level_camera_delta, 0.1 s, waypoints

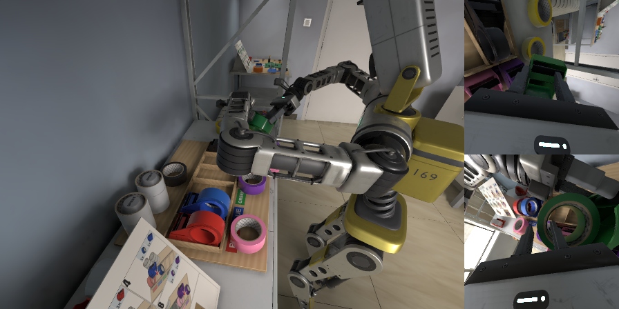R 142 370 724, -70 46 -55, -41 38 83, 33. L 56 398 798, 13 66 74, 46 -70 54, 49. Base. Camera 605, 0 59 80, 100 -1 0

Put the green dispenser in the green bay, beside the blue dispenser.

R507488510501501500500 L500500500499499500481 B500500500
